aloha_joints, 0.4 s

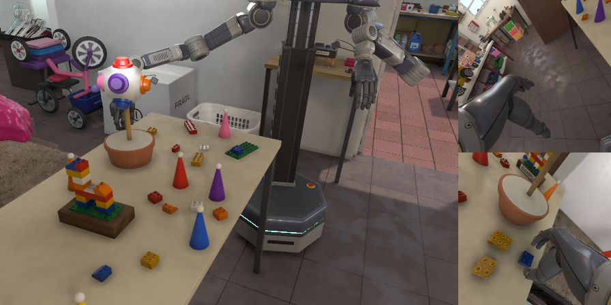R joints 83 61 -62 35 79 -54 -49, 409 -704 798, 0 0 -100, 97 -23 0, 53, tips 15 13 124, 24 80 125, 6 81 125, -10 40 66, -21 39 60. L joints 48 60 -76 125 36 -100 56, 431 147 975, -1 0 -100, -100 0 1, 96, tips 15 12 123, 21 -106 124, 4 -106 125, -13 -107 122, -28 -104 102. Torso joints 574. Base. Camera 1682 -276 1422, -87 -1 -49, -5 100 5
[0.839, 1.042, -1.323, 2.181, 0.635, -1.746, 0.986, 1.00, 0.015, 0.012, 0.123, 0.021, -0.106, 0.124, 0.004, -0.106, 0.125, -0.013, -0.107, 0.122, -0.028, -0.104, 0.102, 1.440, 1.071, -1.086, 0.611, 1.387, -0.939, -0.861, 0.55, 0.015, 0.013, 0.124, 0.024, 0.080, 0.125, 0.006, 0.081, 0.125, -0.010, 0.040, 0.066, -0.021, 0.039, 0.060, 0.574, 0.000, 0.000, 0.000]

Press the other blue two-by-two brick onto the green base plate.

[0.840, 1.042, -1.323, 2.182, 0.636, -1.746, 0.986, 1.00, 0.015, 0.012, 0.123, 0.021, -0.106, 0.124, 0.004, -0.106, 0.125, -0.013, -0.107, 0.122, -0.028, -0.104, 0.102, 1.405, 1.042, -1.058, 0.534, 1.404, -0.896, -0.938, 0.41, 0.015, 0.020, 0.124, 0.024, 0.072, 0.125, 0.006, 0.074, 0.125, -0.010, 0.040, 0.066, -0.021, 0.039, 0.060, 0.574, 0.000, 0.000, 0.000]
